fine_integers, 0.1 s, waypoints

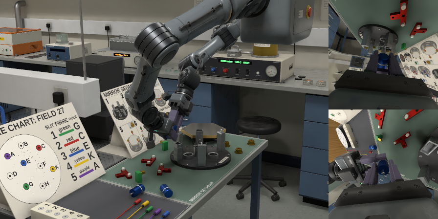R 318 188 174, 0 64 -77, -1 -77 -64, 33. L 317 208 150, 0 -76 -65, 100 0 0, 29. Base. Camera -481 1535 695, 51 -82 -27, -85 -52 -2
31835,18782,17392,-24447,114,-19,3267,31652,20754,14956,17086,17059,-7944,2909,0,0,0

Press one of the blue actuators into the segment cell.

31845,18757,17439,-24452,-18,-103,0,31568,20752,14939,17134,16974,-7898,0,12,-44,1
